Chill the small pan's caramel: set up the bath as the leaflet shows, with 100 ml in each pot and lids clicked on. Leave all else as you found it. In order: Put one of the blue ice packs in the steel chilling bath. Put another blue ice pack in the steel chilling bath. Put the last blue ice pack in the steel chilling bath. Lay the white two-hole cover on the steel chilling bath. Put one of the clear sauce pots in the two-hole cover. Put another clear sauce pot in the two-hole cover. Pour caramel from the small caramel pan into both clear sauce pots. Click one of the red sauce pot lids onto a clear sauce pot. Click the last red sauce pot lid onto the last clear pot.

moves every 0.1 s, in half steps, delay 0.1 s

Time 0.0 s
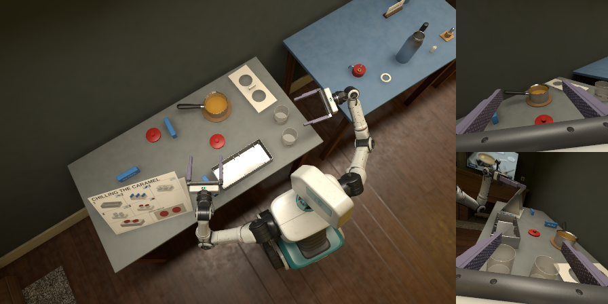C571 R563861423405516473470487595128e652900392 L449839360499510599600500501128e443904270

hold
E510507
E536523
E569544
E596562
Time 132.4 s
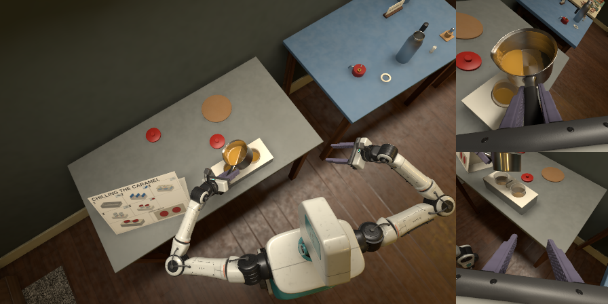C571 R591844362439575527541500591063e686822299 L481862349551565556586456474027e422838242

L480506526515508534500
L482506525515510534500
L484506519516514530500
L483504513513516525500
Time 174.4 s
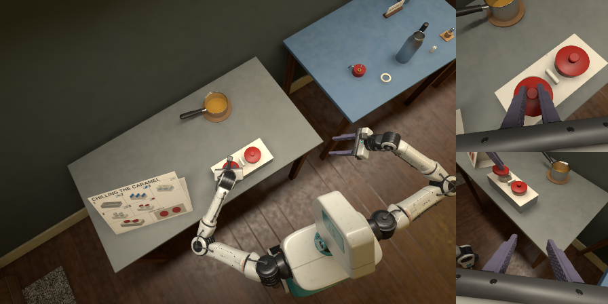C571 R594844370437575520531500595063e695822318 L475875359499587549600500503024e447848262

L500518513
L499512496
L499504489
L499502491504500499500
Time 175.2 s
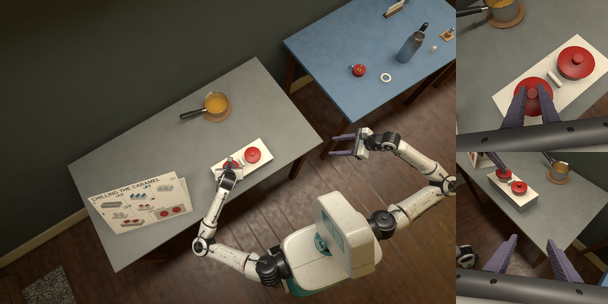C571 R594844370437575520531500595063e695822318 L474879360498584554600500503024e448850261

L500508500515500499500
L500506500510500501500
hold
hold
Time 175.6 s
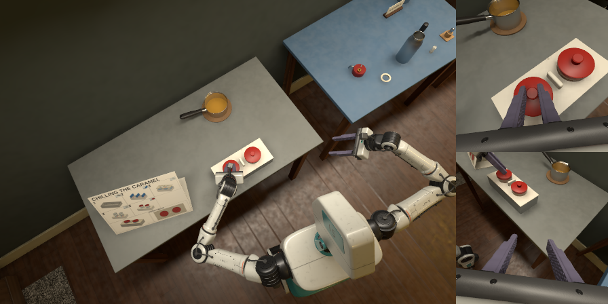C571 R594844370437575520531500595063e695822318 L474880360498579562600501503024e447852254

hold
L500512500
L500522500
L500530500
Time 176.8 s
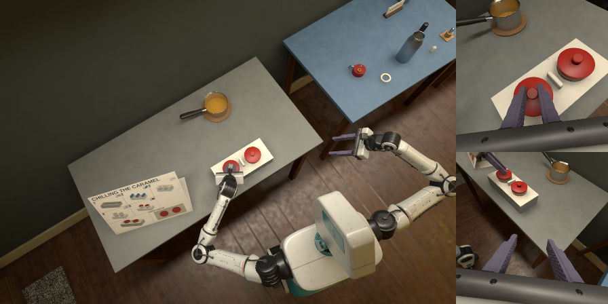C571 R595844370437575520531500595063e695822318 L475880360498578562600501503024e447853253

L500486500
L500484500
hold
hold
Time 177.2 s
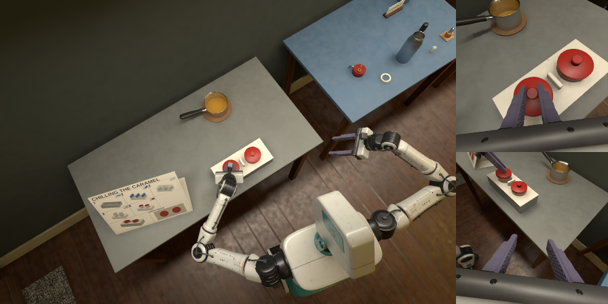C571 R594844370437575520531500595063e695822318 L474878360498579561600500503024e447852255

hold
hold
L502502501
L500508500
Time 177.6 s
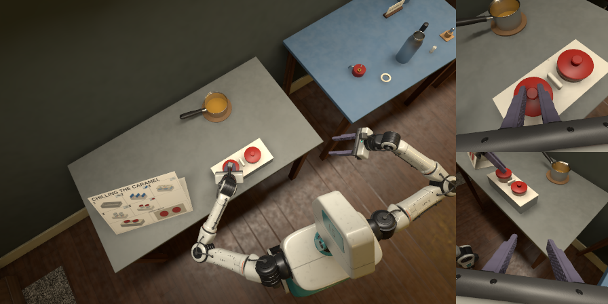C571 R594844370437575520531500595063e695822318 L474878360498579561600500503024e447852255

L500510500
L500508500500500500516
L501504498
hold
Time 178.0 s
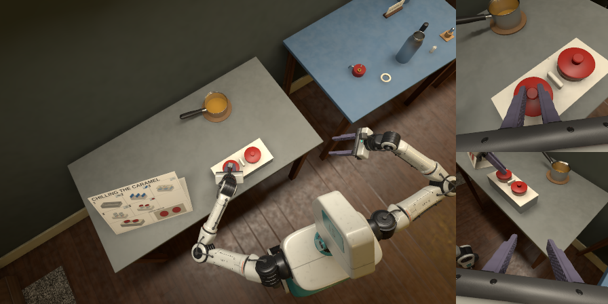C571 R594844370437575520531500595063e695822318 L474880360498579561600500503024e447853254

hold
hold
hold
L500496500
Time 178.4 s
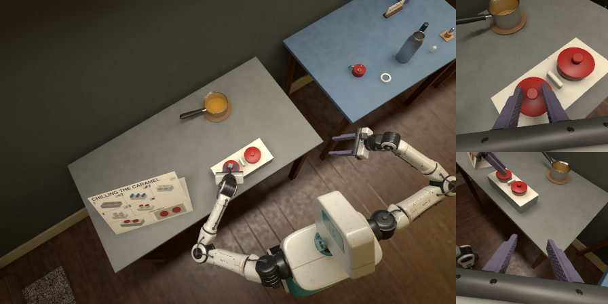C571 R594844370437575520531500595063e695822318 L475880360498579561600500503040e447853254

L500466500
L499432497500500500517
L501418485
L501416473500500500520
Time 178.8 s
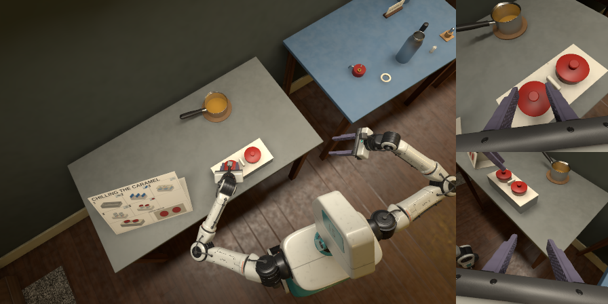C571 R594844370437575520531500595063e695822318 L474870359498579561600500503057e446850256

L501416466
L501422466
L501454479
hold
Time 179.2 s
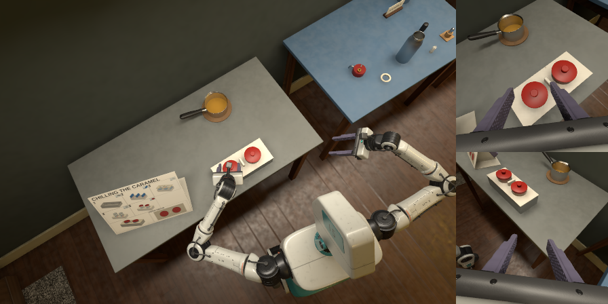C571 R594844370437575520531500595063e695822318 L475853352498579562600501503077e444842257

L500500500
hold
L500500500
hold
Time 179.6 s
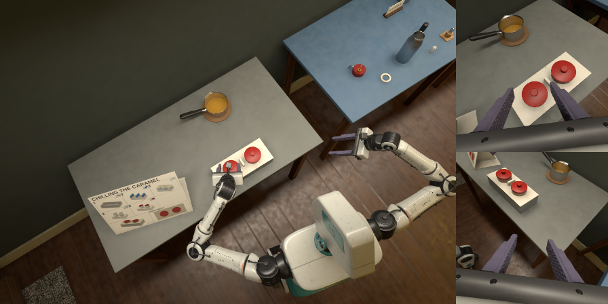C571 R594844370437575520531500595063e695822318 L475853352498579561600500503077e444841257

hold
hold
hold
hold
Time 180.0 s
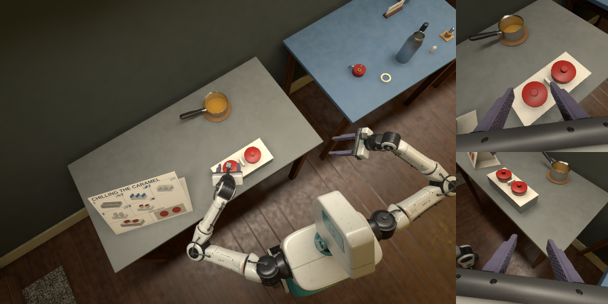C571 R594844370437575520531500595063e695822318 L475853352498579561600500503077e444841257

hold
hold
hold
hold
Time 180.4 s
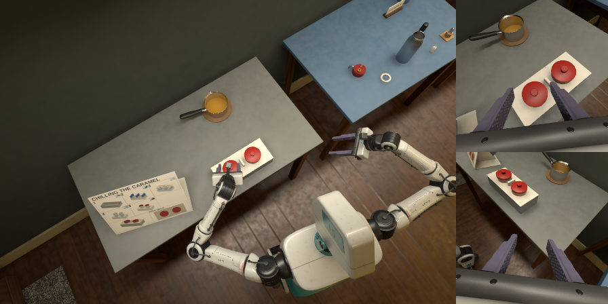C571 R594844370437575520531500595063e695822318 L475853352498579561600500503077e444841257

hold
hold
hold
hold
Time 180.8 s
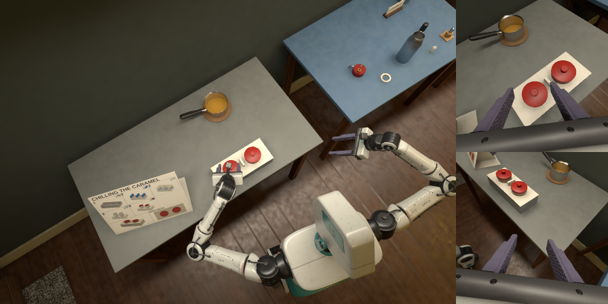C571 R594844370437575520531500595063e695822318 L475853352498579561600500503077e444841257

done
